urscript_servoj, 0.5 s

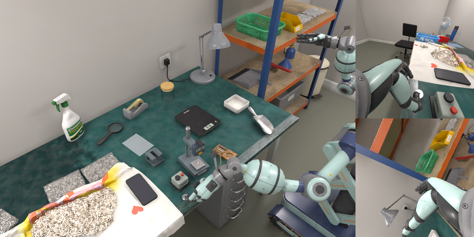R joints 48 14 -18 134 16 -90 125, 555 -90 377, 61 79 4, 77 -58 -26, 96, tips 15 -12 123, 21 106 124, 4 106 125, -13 107 122. L joints 1 58 31 73 17 -62 95, 427 859 59, 62 21 -75, 33 -94 0, 26, tips 16 -19 106, 16 -75 108, 6 -43 74, -10 -41 66. Torso joints 258. Camera -94 1339 1072, 58 -48 -65, -66 -75 -4
servoj([0.8392, 0.2435, -0.3111, 2.3389, 0.2794, -1.5692, 2.1761]) # right
rq_move(0) # right
set_thumb([0.015, -0.012, 0.123]) # right
set_index([0.021, 0.106, 0.124]) # right
set_middle([0.004, 0.106, 0.125]) # right
set_ring([-0.013, 0.107, 0.122]) # right
servoj([0.0190, 1.0173, 0.5469, 1.2671, 0.2983, -1.0901, 1.6569]) # left
rq_move(186) # left
set_thumb([0.016, -0.019, 0.106]) # left
set_index([0.016, -0.075, 0.108]) # left
set_middle([0.006, -0.043, 0.074]) # left
set_ring([-0.010, -0.041, 0.066]) # left
set_torso([0.258])

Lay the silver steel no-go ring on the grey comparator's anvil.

servoj([0.8375, 0.2435, -0.3113, 2.3390, 0.2786, -1.5673, 2.1760]) # right
servoj([0.1027, 1.0097, 0.4483, 1.1572, 0.2709, -1.0122, 1.6715]) # left
set_thumb([0.016, -0.018, 0.106]) # left
set_index([0.016, -0.076, 0.108]) # left
set_middle([0.006, -0.044, 0.075]) # left
